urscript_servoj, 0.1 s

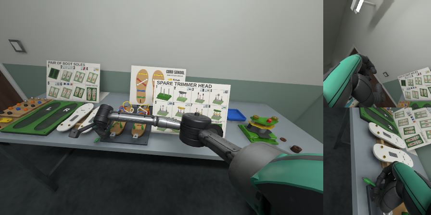R joints 75 15 -77 77 43 -64 38, 601 43 19, 3 -7 -100, 90 43 0, 0, tips 18 38 107, 19 52 108, 7 44 64, -10 41 58, -21 40 53. L joints 136 63 -70 112 63 -77 49, 479 233 598, 76 0 -65, -65 0 -76, 15, tips 17 -26 106, 17 -68 108, 7 -43 74, -10 -40 66, -21 -39 59. Torso joints 249. Base. Head -27 28. Camera 135 -41 471, 73 -40 -55, -44 -89 5
servoj([1.3094, 0.2626, -1.3419, 1.3421, 0.7468, -1.1155, 0.6597]) # right
rq_move(255) # right
set_thumb([0.018, 0.038, 0.107]) # right
set_index([0.019, 0.052, 0.108]) # right
set_middle([0.007, 0.044, 0.064]) # right
set_ring([-0.010, 0.041, 0.058]) # right
set_little([-0.021, 0.040, 0.053]) # right
servoj([2.3790, 1.1011, -1.2297, 1.9574, 1.0910, -1.3353, 0.8513]) # left
rq_move(216) # left
set_thumb([0.017, -0.026, 0.106]) # left
set_index([0.017, -0.068, 0.108]) # left
set_middle([0.007, -0.043, 0.074]) # left
set_ring([-0.010, -0.040, 0.066]) # left
set_little([-0.021, -0.039, 0.059]) # left
set_torso([0.249])
set_base([0.000, 0.000, 0.0000])
set_head([-0.4629, 0.4816])

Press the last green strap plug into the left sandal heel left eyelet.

servoj([1.3096, 0.2619, -1.3416, 1.3406, 0.7481, -1.1157, 0.6583]) # right
set_thumb([0.020, 0.057, 0.094]) # right
set_index([0.023, 0.034, 0.095]) # right
set_middle([0.007, 0.045, 0.063]) # right
set_ring([-0.011, 0.042, 0.057]) # right
set_little([-0.021, 0.042, 0.051]) # right
set_thumb([0.017, -0.026, 0.107]) # left
set_base([0.000, 0.000, -0.0001])
